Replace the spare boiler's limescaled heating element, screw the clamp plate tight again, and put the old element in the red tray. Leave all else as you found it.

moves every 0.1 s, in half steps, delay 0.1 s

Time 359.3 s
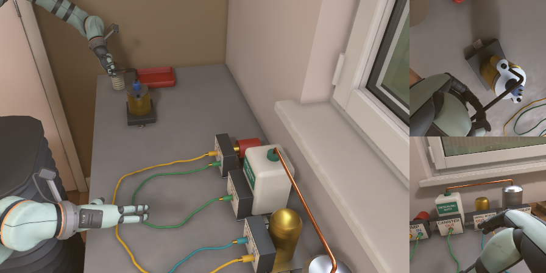C539 R459641359521562576597498475080t513490603i518589604m503590605e370635290 L421650515550506414500400493000t515469590i516457592m506462552e343576534

L507496478500466500500
L507498478501466498500
L507498478501468498500
L510496480500468500500
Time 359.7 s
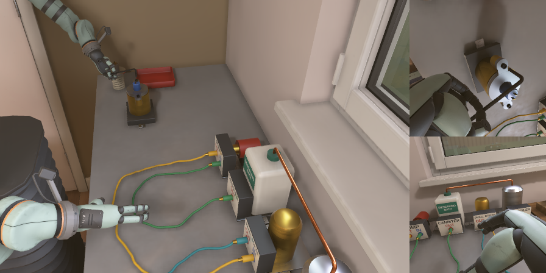C539 R459641359521562576597498475080t513490603i518589604m503590605e370635290 L423650510571506430502400493000t515469590i516457592m506462552e341570533

L513496479500466500500
L513498479500466500500
L511498481500470500500
L509496484500474500500
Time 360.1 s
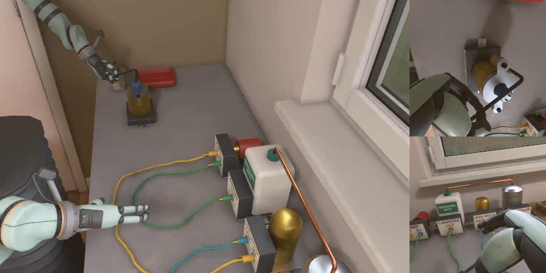C539 R459641359521562576597498475080t513490603i518589604m503590605e370635290 L426650507586507450504400494000t515469590i516457592m506462552e338571532

L504496491500484500500
hold
hold
L498504499501500498500
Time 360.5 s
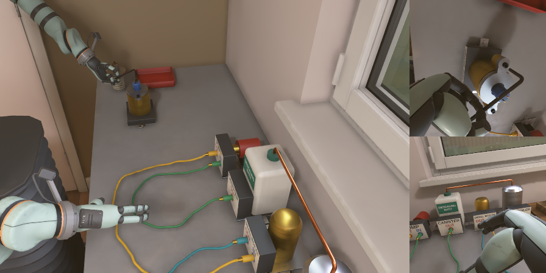C539 R459641359521562576597498475080t513490603i518589604m503590605e370635290 L428650505592507461505400495000t515469590i516457592m506462552e336574532

L497510500
L497510500501498498500
L500506500
L500502500
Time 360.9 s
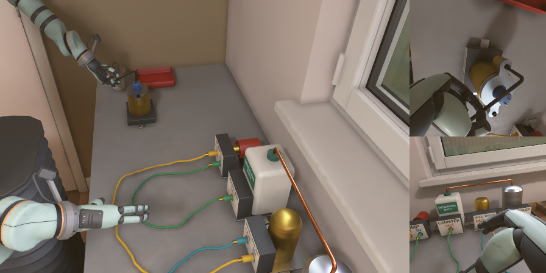C539 R459641359521562576597498475080t513490603i518589604m503590605e370635290 L428652505592506461504400494000t515469590i516457592m506462552e335577532

L498500499
L498500499
hold
L498498499
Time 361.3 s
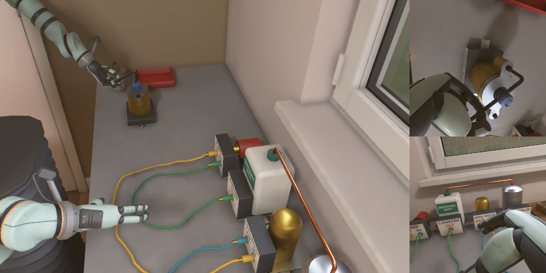C539 R459641359521562576597498475080t513490603i518589604m503590605e370635290 L428653505592506462504400494000t515469590i516457592m506462552e335578532

L497498500
L498498499
L500498497
hold
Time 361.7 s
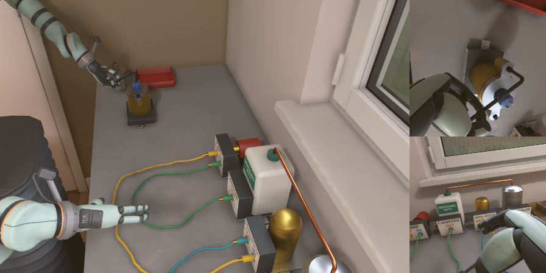C539 R459641359521562576597498475080t513490603i518589604m503590605e370635290 L428653506592506462504400494000t515469590i516457592m506462552e335578532

L497498500
L498500499
hold
hold
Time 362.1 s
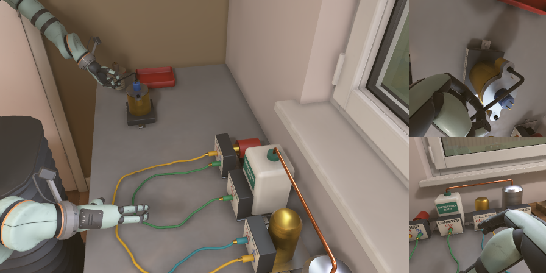C539 R459641359521562576597498475080t513490603i518589604m503590605e370635290 L428654505592506462504400494000t515469590i516457592m506462552e335579532

L497498500
L498500499
hold
L500498500
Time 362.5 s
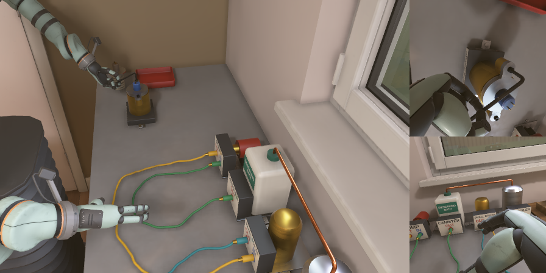C539 R459641359521562576597498475080t513490603i518589604m503590605e370635290 L428654505592506462504400494000t515469590i516457592m506462552e335579532

hold
Lt502491495
Lt502492496
L500498500
Lt502490495i502509494
L499498502500504500500t502488493i502511492
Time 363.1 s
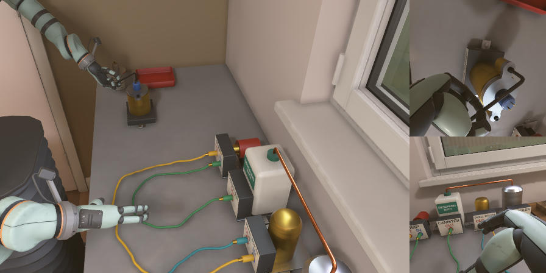C539 R459641359521562576597498475080t513490603i518589604m503590605e370635290 L428654505592506462504400494000t515469590i516457592m506462552e335579532

L492498507500516500500t502486492i503513491
L488496513501528498500t502485491i503514490
L486496519500534500500t502483489i503515488
L486496522500534500500t503483489
